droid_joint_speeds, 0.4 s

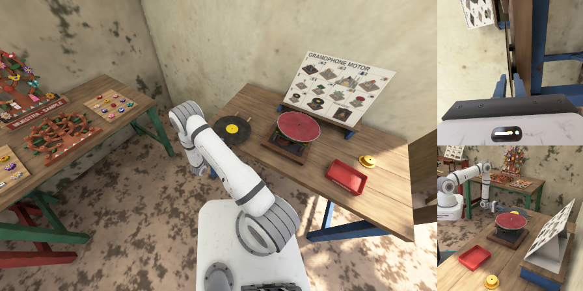R joints -38 70 115 75 -91 96, 549 106 15, 80 -60 0, 0 1 -100, 16. Torso joints 539. Base. Camera -3 147 740, 58 -2 -81, -4 -100 0

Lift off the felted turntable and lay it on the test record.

[-0.13, -0.03, 0.06, 0.13, 0.00, 0.03, 0.85, 0.000, 0.000, 0.000, 0.000]
